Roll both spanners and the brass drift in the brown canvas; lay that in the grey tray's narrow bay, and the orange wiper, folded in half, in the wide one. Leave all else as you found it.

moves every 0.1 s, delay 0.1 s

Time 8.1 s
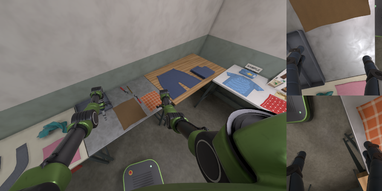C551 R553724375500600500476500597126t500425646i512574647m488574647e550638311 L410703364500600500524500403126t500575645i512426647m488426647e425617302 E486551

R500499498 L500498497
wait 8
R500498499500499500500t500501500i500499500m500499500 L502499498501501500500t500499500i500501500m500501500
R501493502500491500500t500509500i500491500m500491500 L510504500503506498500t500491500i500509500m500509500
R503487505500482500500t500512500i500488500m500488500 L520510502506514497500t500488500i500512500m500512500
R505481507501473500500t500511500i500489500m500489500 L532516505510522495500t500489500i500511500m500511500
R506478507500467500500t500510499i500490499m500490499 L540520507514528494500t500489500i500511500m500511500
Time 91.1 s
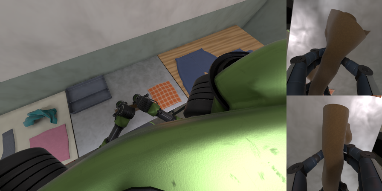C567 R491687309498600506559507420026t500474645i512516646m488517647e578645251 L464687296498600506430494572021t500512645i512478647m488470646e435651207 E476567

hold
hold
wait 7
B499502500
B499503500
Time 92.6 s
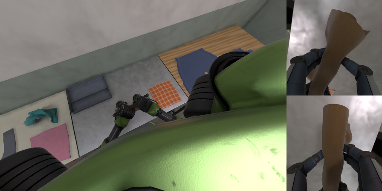C567 R491687309498600506559507420026t500474645i512516646m488517647e578645251 L464687296498600506430494572021t500511644i512478646m488470646e435651207 E476567

B497507500
B497508500
B496508500
B496509500
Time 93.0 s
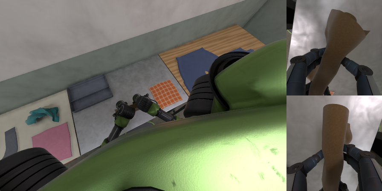C567 R491687309498600506559507420026t500474645i512516646m488517647e578645251 L464687296498600506430494572021t500511644i512478646m488470646e435651207 E476567

B496509500
B496510500
B496510500
B495510500
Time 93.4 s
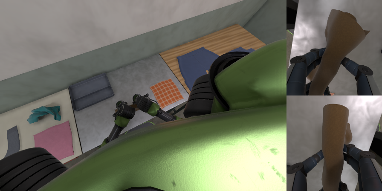C567 R491687309498600506559507420026t500474645i512516646m488517647e579645252 L464687296498600506430494572021t500511644i512478646m488470646e435651208 E476567

B495510500
B495510501
B496511501
B496510500
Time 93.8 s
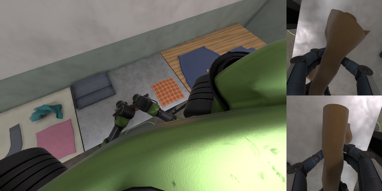C567 R491687309498600506559507420026t500474645i512516646m488517647e578645251 L464687296498600506430494572021t500511644i512478646m488470646e435651208 E476567

B496510500
B496509500
B496509500
B496509500
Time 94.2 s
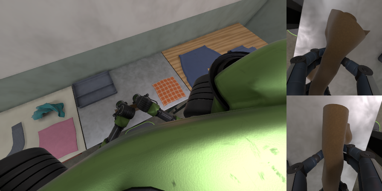C567 R491687309498600506559507420026t500474645i512516646m488517647e578645251 L464687296498600506430494572021t500511644i512478646m488470646e435651207 E476567

B496508500
B496507500
B497507500
B497506500
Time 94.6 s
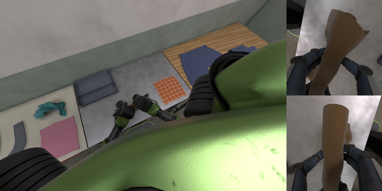C567 R491687309498600506559507420026t500474645i512516646m488517647e578645251 L464687296498600506430494572021t500511644i512478646m488470646e435651208 E476567

B498505500
B498504500
B499503500
B499502500
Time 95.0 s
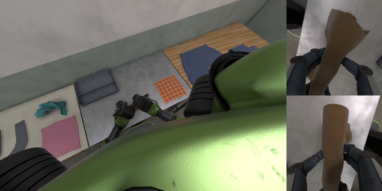C567 R491687309498600506559507420026t500474645i512516646m488517647e578645251 L464687296498600506430494572021t500511644i512478646m488470646e435651208 E476567

hold
hold
hold
R491498505 L491498505
R480496512501499501500 L480497512502499501500
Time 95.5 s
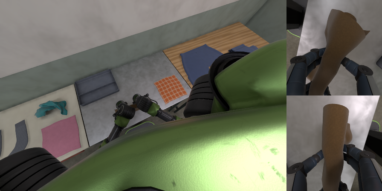C567 R491687309498600506559507420026t500474645i512516646m488517647e578645251 L464687296498600506430494572021t500511644i512478647m488470646e435651207 E476567

R466494521503498502500 L466495521503498502500
R456493528503497502500 L456494527504497502500m500510498
R450493532504497502500 L450493531504497502500
R447494534503498502500 L447494533504497502500
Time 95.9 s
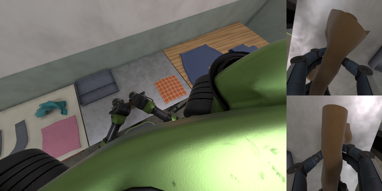C567 R480686316496600509561510421026t500474645i512516646m488517647e565650258 L453686303496600509429491570020t500511644i512478647m488470646e439651208 E476567

R446496534503499502500 L446496533504498503500
R446497534503499502500 L446498533504498503500
R446498534503499502500 L446499534
R447499533503500502500 L446499533503499502500
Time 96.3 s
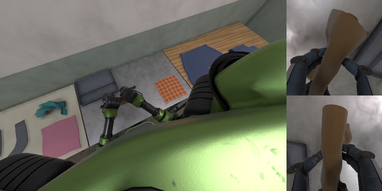C567 R463685327494599512562513422026t500474645i512516646m488517647e548653267 L435685314494599512428488568020t500511644i512478647m488470646e444652213 E476567

R447499534503500502500 L446499533504499502500
R446499533503500502500 L446499533504500502500
R446499534503500502500 L446499533504499503500
R446499534503500502500 L446499533
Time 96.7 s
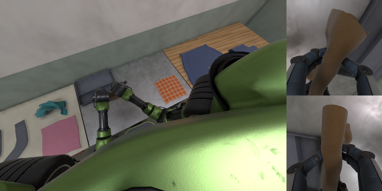C567 R445685339493599515561516423026t500474645i512515646m488517647e531651276 L418685326493599515428484568020t500511644i512478647m488470646e445653223 E476567

R447499534503500502500 L446499533503499502500
R447499534503500502500 L446499534503500502500
R447500534503500502500 L447499534504500502500
R447500534503500502500 L447499533
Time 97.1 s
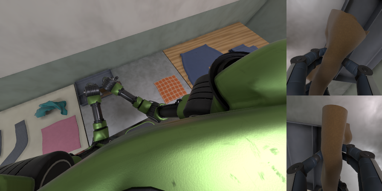C567 R427685350492598518561519423026t500474645i512515646m488517647e515645285 L400686337491598518428481567020t500511644i512478647m488470646e441652236 E476567

R447499534504499502500 L447499533504499502500
R447499534 L447499533503499502500
R449501533503500502500 L448501532503499502500
R453505530503500502500 L452504529503500502500
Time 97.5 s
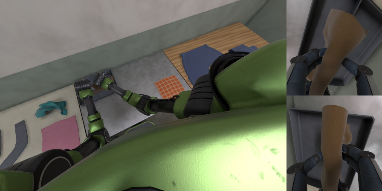C567 R412686360491597521561522424026t500474644i512515646m488517647e503638292 L385686347490597521429478567020t500511644i512478647m488470646e436650245 E476567

R467514519 L467514518
R484523506 L483523505
R501523490i500494498 L500523489
R511517478 L510516478i500509497
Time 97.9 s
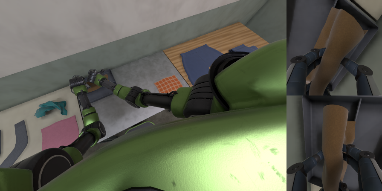C567 R399690368490597523561524424025t500474644i512515646m488517647e491627299 L372690354489597523429476566020t500511644i512478647m488470646e431646252 E476567

R516510471 L515508471
R517505468500500501500 L516504469
R517504469499500500500 L516504470499499500500
R516505471497500499500 L515505471497499499500
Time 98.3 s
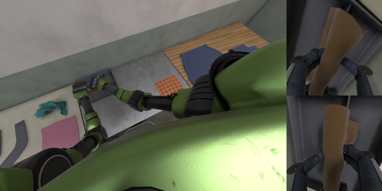C567 R402695361489597523561525425025t500474644i512515645m488517647e495633294 L375695347488597523429475566019t500511644i512479646m488470646e434649245 E476567

R515507473494500497500 L514506473494500497500
R514508475492500496500 L513507475492500496500
R512511479490500495500 L511510479490500495500
R509513484489500495500 L509513484489500495500
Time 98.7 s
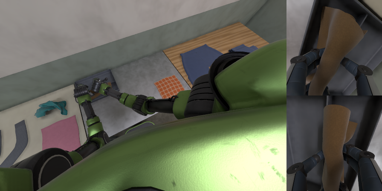C567 R407697351492598517561519423025t500474644i512515645m488517647e501637290 L380698337491598517428482567019t500511644i512479646m488470646e438651238 E476567

R506515492489500495500 L505515492489500494500
R502515500489500495500 L501516499489500495500
R499515505491500496500 L498515505491499496500
R497513508493500497500 L497512507493499497500
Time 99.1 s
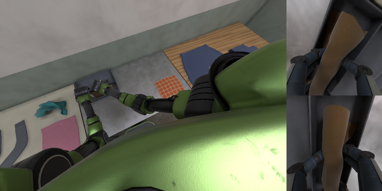C567 R409703348498600505562505422025t500474644i512515645m488517647e496634293 L381703334497600505428494569019t500511644i512479646m488470646e435650243 E476567

R498508506496500498500 L498508505
R500503503 L499503503498500499500
Rt500511497
L501499500t500491496
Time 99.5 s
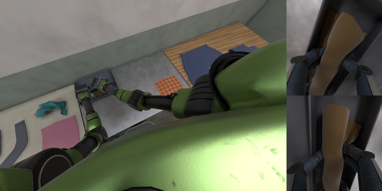C567 R408705349500600500562500422025t500474644i512515645m488517647e493631296 L381706336499600500427499569019t500511644i512479646m488471646e434649246 E476567

hold
hold
R502502499t500510498i500496499m500491497 Lt500493497i500507499
Rt500505499i500503500m500499498 L501499500500500500500t500503499i500501499m500506499
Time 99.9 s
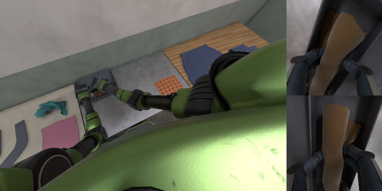C567 R407705350500600500562500422025t500474644i512515645m488517647e493631296 L380706336500600500428500569018t500510644i512479646m488471646e433649247 E476567

Rt500498500i500511501m500508499 Lt500515501i500494500m500502500
Rt500496501i500514502m500512500 Lt500519501i500491500m500500501
Rt500495501i500513501m500512500 Lt500519501i500491501
Rt500496501i500510501m500507500
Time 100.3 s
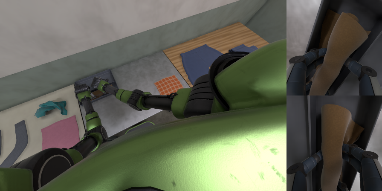C567 R408706349500600500562500422037t500471645i512525646m488525647e493631296 L380706336500600500428500569035t500525645i512474646m488471647e434649247 E476567

Rt500498500i500504500 Lt500504501
Rt500500499i500501500 Lt500499500
Rt500501500i500499500
hold
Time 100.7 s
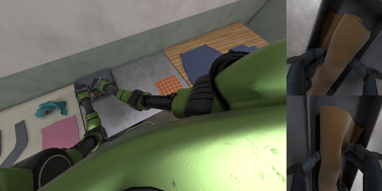C567 R408706349500600500562500422045t500469645i512531647m488530646e493631296 L380706336500600500428500569044t500532646i512471647m488471647e433649247 E476567

hold
Rt500504499i500497499m500497499
R502499500
R503498500m500497500
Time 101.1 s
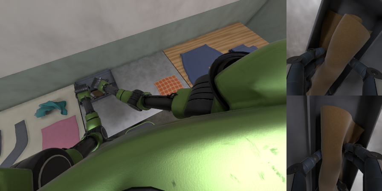C567 R408706349500600500562500422043t500470645i512530646m488529646e493631296 L380706336500600500428500569043t500531645i512471647m488471647e434649247 E476567

Rt500501500i500499500
Rt500497501i500502501m500502501
Rt500496501i500502501
hold
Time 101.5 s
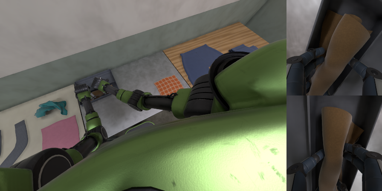C567 R408706350500600500562500422040t500471645i512529646m488527646e494631296 L380706336500600500428500569043t500531645i512471647m488470647e433649247 E476567

R501499499t500499500
hold
R501497499t500495500i500506500m500506500 L501497499t500505500i500494500m500495499
R501493499 L501493500
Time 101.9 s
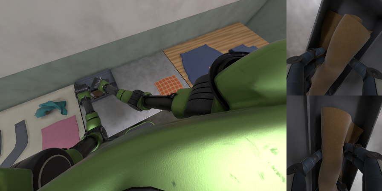C567 R408706349500600500562500422043t500469645i512530647m488529647e494631296 L380706336500600500428500569043t500531645i512471647m488470647e434649247 E476567

R501489499i500505500 L501488500
R502486499m500504500 L502486499i500496500
R502485499m500502500 L502484499
R502485500m500501500 L501483499
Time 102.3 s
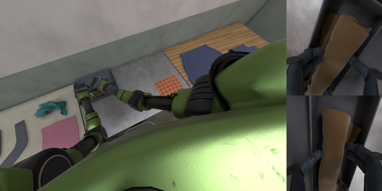C567 R408703349500600500562500422053t500464646i512535647m488534647e494632295 L380703336500600500427500569053t500536645i512465647m488466646e434649247 E476567

R501483500 L501480499
R501479500 L502472500
R506474499 L512470497
R517473498500501500500 L529476494
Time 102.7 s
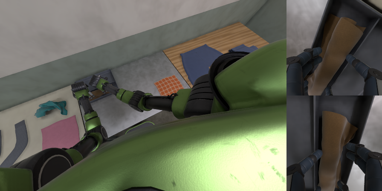C567 R408698349500600500562500422054t500464646i512535647m488535647e495632295 L381697336500600500428500569054t500536645i512465647m488466646e433649247 E476567

R532478497500503500500 L548488489
R548488497500504500500 L562498486
R559497496500505500500 L568504484
R565503496500505500500 L569507483
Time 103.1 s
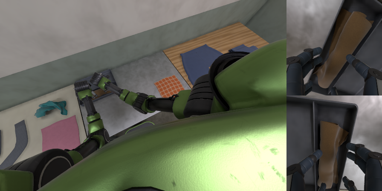C567 R418691349500600500560501420054t500464646i512535647m488535647e507640291 L396692333499600500428499569054t500536645i512465647m488466646e440651239 E476567

R567505496500506500500 L564508485
R567506495500506499500 L555507487500501499500
R567506495500506499500 L541505490
R566506495499506499500
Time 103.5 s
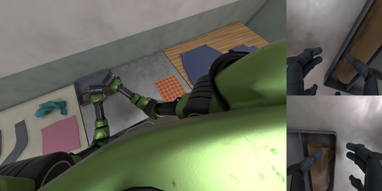C567 R437692348499600501555501417054t500464646i512535647m488535647e519647286 L413694328499600500428499569054t500536645i512465647m488466646e443652232 E476567

R561505496499505500500 L510500497
R552504497500504500500 L503500499
R539503497500503499500
R522502497
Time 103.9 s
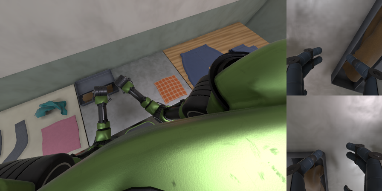C567 R457694347499600500550500413054t500464646i512535647m488535647e533651278 L419695327500600501428500569054t500536645i512465647m488466646e444652230 E476567

R510501498500501499500
hold
hold
hold
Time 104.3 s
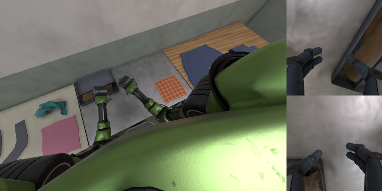C567 R463694346500600500549500413054t500464646i512535647m488535647e537652276 L419695327500600500428500570054t500536645i512465647m488466646e444652230 E476567

hold
hold
R500500499
hold
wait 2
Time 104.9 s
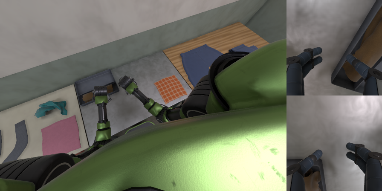C567 R463695346500600500549500413054t500464646i512535647m488535647e537652276 L419695327500600500428500570054t500536645i512465647m488466646e444652230 E476567

B500499500
B498494500
B496486500
B494477500
B492469501
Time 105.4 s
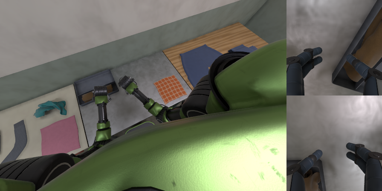C567 R464695346501600500549500413054t500464646i512535647m488535647e540652276 L420695327501600500428500570054t500536645i512465647m488466646e447652231 E476567

B489461501
B487454501
B486449500
L501499499 B484444501
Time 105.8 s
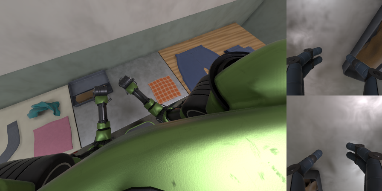C567 R463695346500600500549500413054t500464646i512535647m488535647e538652276 L420695327500600500428500570054t500536645i512465647m488466646e445652230 E476567

B483439501
B482434501
B481431501
B480429501
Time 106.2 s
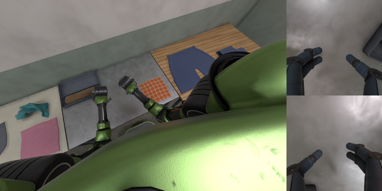C567 R463695346500600500549500413054t500464646i512535647m488535647e537652276 L420695327500600500428500570054t500536645i512465647m488466646e445652230 E476567

B480428501
B481428501
B481429501
B481432501
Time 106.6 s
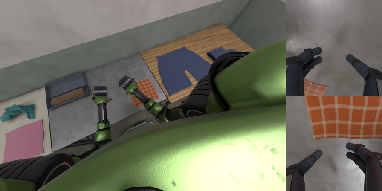C567 R462695346500600500549500413054t500464646i512535647m488535647e536652276 L419695327500600500428500570054t500536645i512465647m488466646e444652230 E476567

B482434501
B483438501
B484442501
B485448501
